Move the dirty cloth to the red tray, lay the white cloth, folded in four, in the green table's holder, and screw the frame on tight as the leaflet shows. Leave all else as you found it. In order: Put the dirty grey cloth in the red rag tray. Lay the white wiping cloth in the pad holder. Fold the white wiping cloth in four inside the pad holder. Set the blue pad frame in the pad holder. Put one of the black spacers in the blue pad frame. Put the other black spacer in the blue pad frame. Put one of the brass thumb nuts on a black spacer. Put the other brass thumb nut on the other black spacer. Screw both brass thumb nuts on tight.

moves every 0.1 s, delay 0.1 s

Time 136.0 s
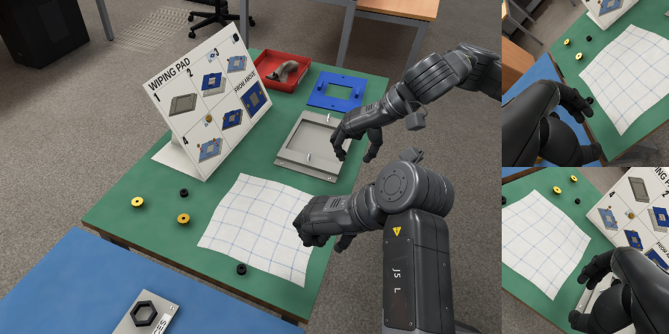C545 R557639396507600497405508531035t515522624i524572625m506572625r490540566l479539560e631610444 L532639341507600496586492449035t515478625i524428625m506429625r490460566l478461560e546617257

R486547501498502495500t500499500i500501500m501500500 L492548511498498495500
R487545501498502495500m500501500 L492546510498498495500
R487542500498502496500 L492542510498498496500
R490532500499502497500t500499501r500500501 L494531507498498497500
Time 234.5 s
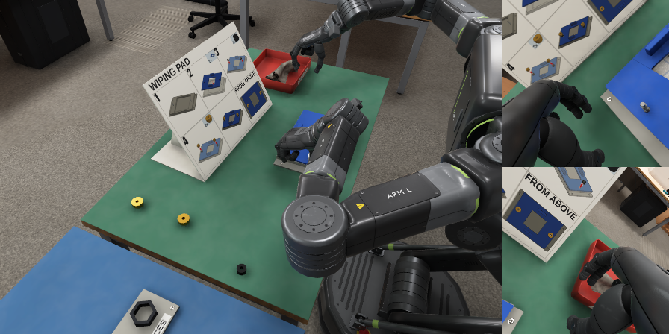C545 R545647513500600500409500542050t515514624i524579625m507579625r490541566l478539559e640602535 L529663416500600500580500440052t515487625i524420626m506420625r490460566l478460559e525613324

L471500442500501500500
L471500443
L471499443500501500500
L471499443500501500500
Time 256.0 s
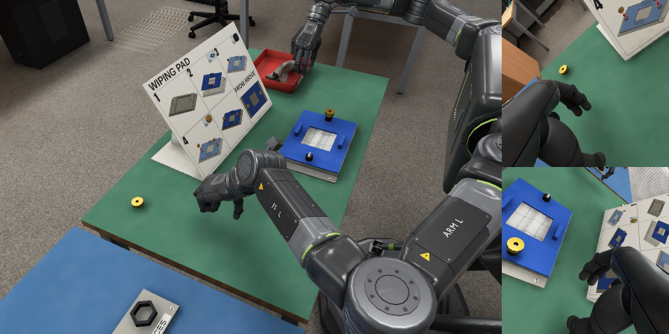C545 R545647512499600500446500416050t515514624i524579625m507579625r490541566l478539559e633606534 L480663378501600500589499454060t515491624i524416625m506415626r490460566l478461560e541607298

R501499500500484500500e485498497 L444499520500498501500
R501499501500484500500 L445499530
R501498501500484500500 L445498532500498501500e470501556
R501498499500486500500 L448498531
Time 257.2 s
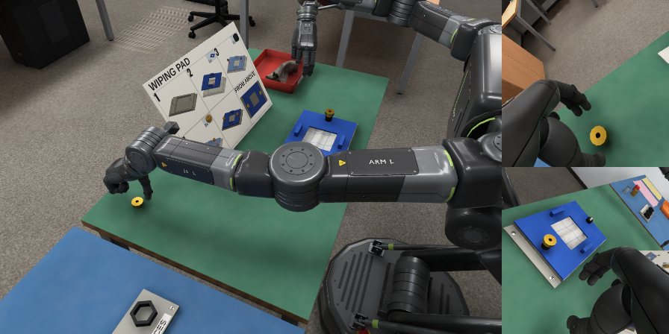C545 R545647513500600500491500400050t515514624i524579625m507579625r490541566l478539559e620606530 L427670397501600500591500458060t515491624i524416625m506415626r490460566l478461560e521613358

hold
hold
hold
hold
hold
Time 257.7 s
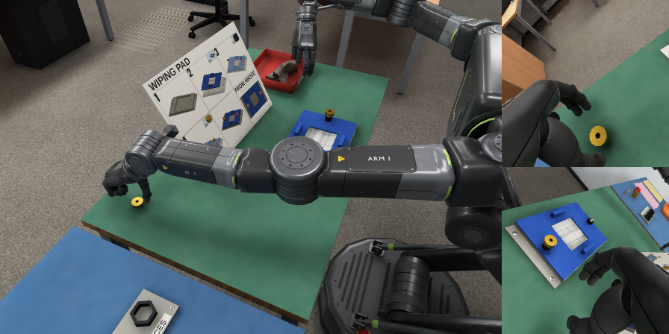C545 R545647513500600500491500400050t515514624i524579625m507579625r490541566l478539559e619606530 L426671397500600500591500458060t515491624i524416625m506415626r490460566l478461560e521614362

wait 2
R501498499 Le500504500
L502498499
L502500498500499500500t500496500i500503500m500503500
L502506497t500494500i500505500m500505500
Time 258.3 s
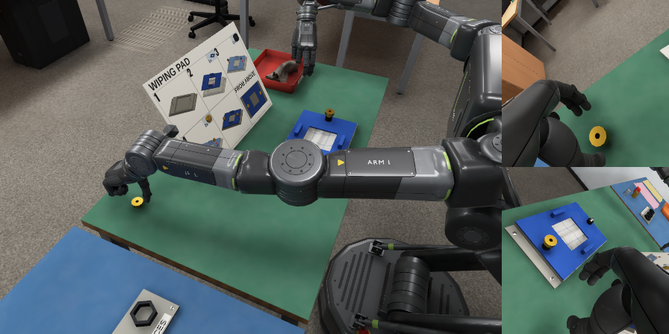C545 R545647513500600500491500400050t515514624i524579625m507579625r490541566l478539559e619607530 L426671397500600500591500458060t515491624i524416625m506415626r490460566l478461560e521615361

R501499499 L502514496i500505500m500505500
L502516497t500495500i500505500m500505500e504505520
L503514499t500496500i500505500m500506500e503504517
L504509499i500505500m500505500e502503509
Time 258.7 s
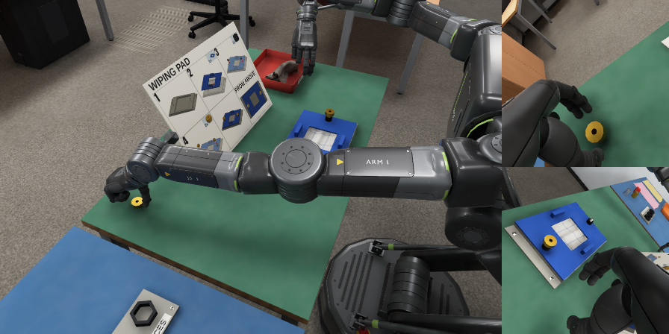C545 R545647512500600500491500400050t515514624i524579625m507579625r490541566l478539559e619607530 L426676396500600500591500459049t515485624i524422625m506421626r490460566l478461560e522616365

Lt500496500i500505500m500506500
Li500505500m500506500
Lt500496500i500505500m500506500
Lt500497500i500505500m500506500
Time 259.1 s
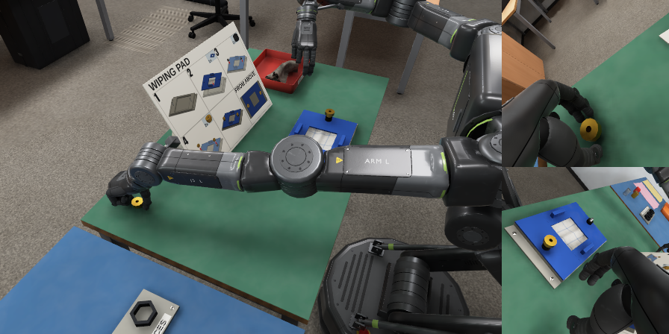C545 R545647512500600500491500400050t515514624i524579625m507579625r490541566l478539559e619607530 L426678396500600500591500459037t515480624i524428625m506428626r490460566l478461560e522617367

Lt500496500i500505500m500506500
Lt500496500i500505500m500506500
Lt500496500i500505500m500506500
Lt500496500i500506500m500506500
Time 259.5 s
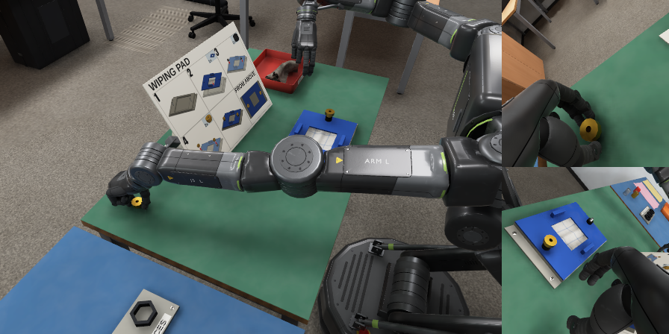C545 R545647513500600500491500400050t515514624i524579625m507579625r490541566l478539559e619607530 L426678396500600500591500459026t515476624i524434625m506436626r490460566l478461560e522617367

Lt500501500i499501500m500501499
Lt500495499i499502499m500502498r500500499
Lt501490498i499503499m500503498r500500497l501499498
Lt501487497i499505498m500505498
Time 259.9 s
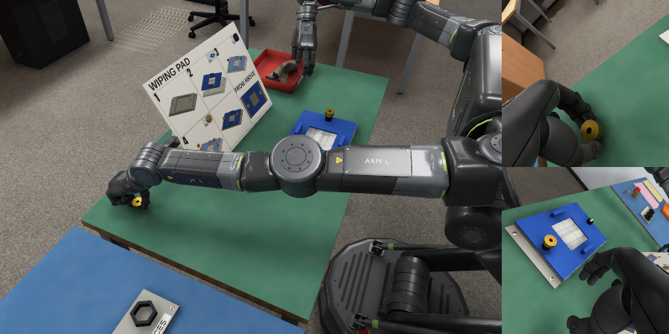C545 R545647513500600500491500400050t515514624i524579625m507579625r490541566l478539559e619607530 L426678396500600500591500459024t515476624i524436626m506439625r490460566l478461560e522617367

Lr500500497l501499497
Li499507498m500506498r500500497
Ll500500498
L503498500r500500497l500500498
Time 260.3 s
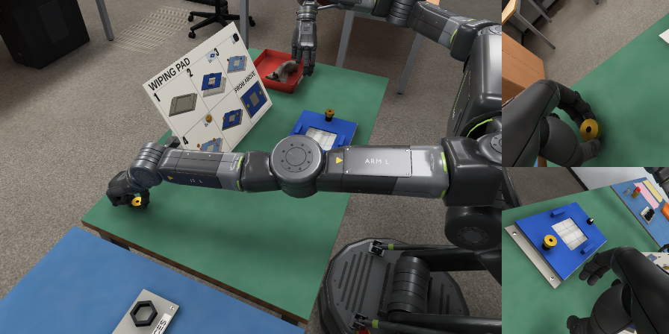C545 R545647513500600500491500400050t515514624i524579625m507579625r490541566l478539559e619607530 L426678396500600500591500459021t515474624i524436625m506439625r490459562l479460556e522617367

Ll500500498
hold
Lr500499497l500499498
hold
hold
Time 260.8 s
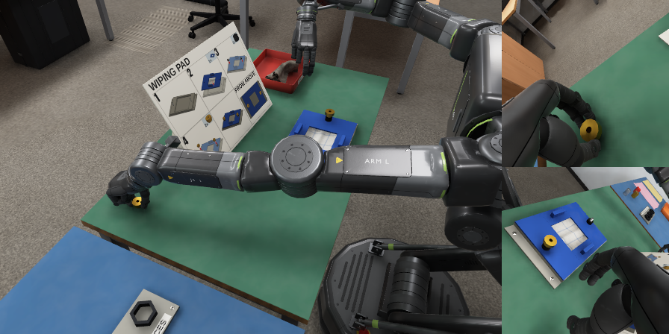C545 R545647513500600500491500400050t515514624i524579625m507579625r490541566l478539559e619607530 L426678397500600500591500459021t515474624i524437625m506439625r490459559l479460554e522617367

L503487500r500499498l500499498e497503478
L505475500e496503463
L512470500e497500457
L518468503e499497461
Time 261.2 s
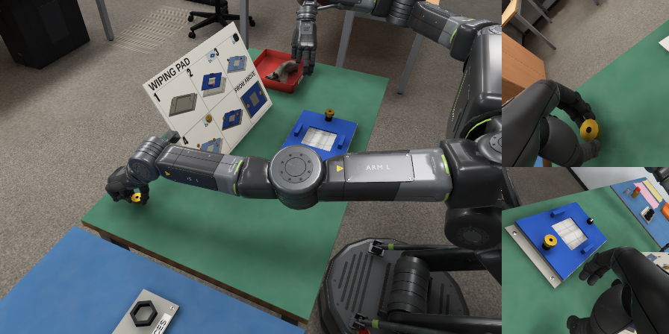C545 R545647513500600500491500400050t515514624i524579625m507579625r490541566l478539559e619607530 L427674397500600500591500459021t515474624i524437625m506439625r490458556l478458551e521618359

L524471505
L534481509
L544492512e507511467
L551496514e508514471
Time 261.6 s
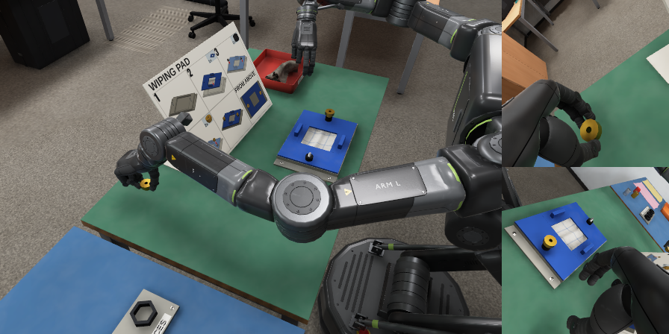C545 R545647512500600500491500400050t515514624i524579625m507579625r490541566l478539559e619607530 L437663399499600500591501459021t515474624i524437625m506439625r490458556l478458551e522617341

L556495516
L560496517
L562496517
L563496517
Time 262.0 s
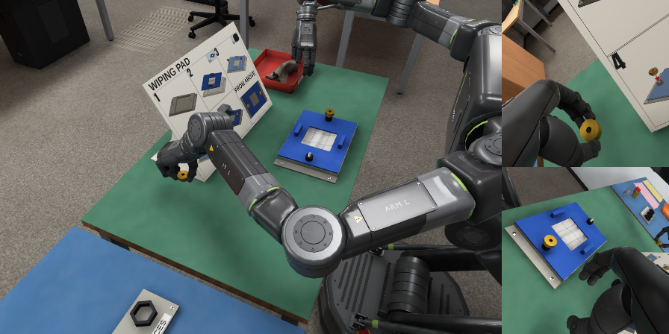C545 R545647512500600500491500400050t515514624i524579625m507579625r490541566l478539559e619607530 L460662406499600500591501459021t515474624i524437625m506439625r490458556l478458551e525622329

L562496517
L563497518e501502501
L562497518e499502506
L559496517e497504511
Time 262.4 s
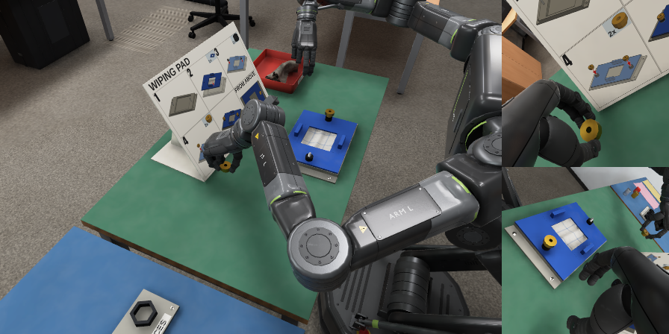C545 R545647512500600500491500400050t515514624i524579625m507579625r490541566l478539559e619607530 L486661413499600500591501459021t515474624i524437625m506439625r490458556l478458551e527623325

L556497516e496506516
L545497513e496502516
L533497510e496498514
L520498506e497498510
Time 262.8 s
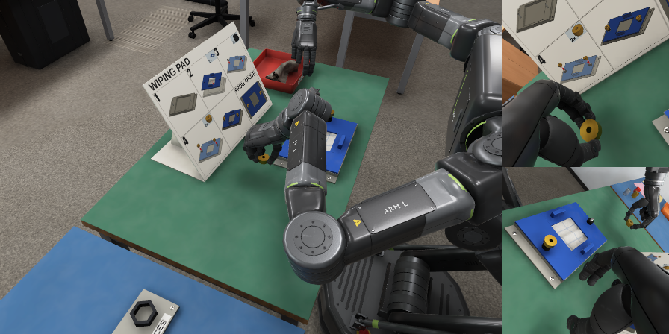C545 R545647513500600500491500400050t515514624i524579625m507579625r490541566l478539559e619607530 L509660419499600500591501459021t515474624i524437625m506439625r490458556l478458551e526625330

L510499502
L502499500
hold
hold
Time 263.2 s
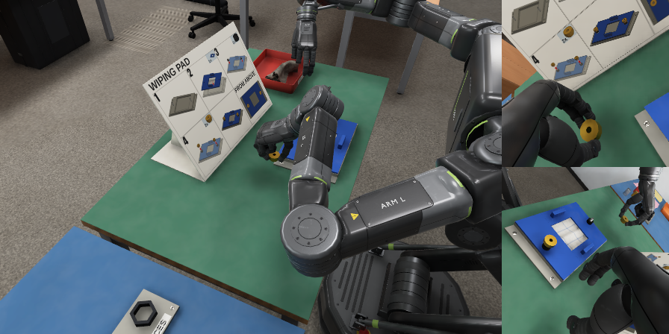C545 R545647513500600500491500400050t515514624i524579625m507579625r490541566l478539559e619607530 L514659421500600500591500459021t515474624i524437625m506439625r490458556l478458551e525625333

hold
hold
L500499500
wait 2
Lt500488498m500504499r499499500
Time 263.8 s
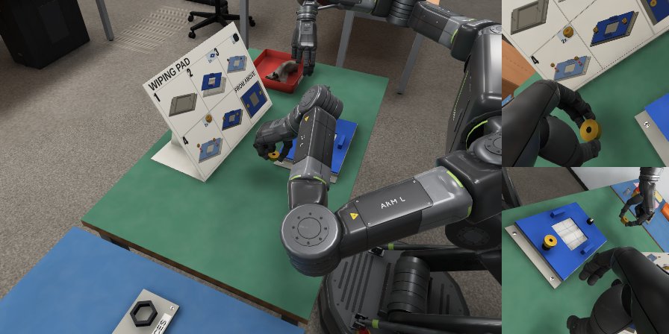C545 R545647513500600500491500400050t515514624i524579625m507579625r490541566l478539559e619607530 L514659421500600500591500459021t515474624i524437625m506439625r490458556l478458551e525625333

hold
B499499500
B495492501
B487480501
